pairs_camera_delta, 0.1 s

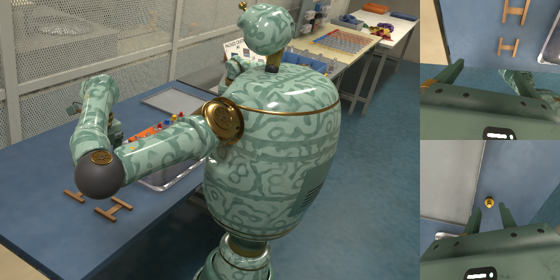R 80 -134 1855, -14 87 48, 99 13 5, 40. L -297 65 1097, -15 86 48, 63 -29 72, 110. Base. Camera 839, 15 -86 -48

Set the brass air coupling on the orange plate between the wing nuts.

R: position x=-2 y=+13 z=+6 rotation rx=+0.1 ry=-0.3 rz=-0.1 | L: position x=+0 y=+0 z=+0 | base forward=+0 left=+0 turn_left=+0.0
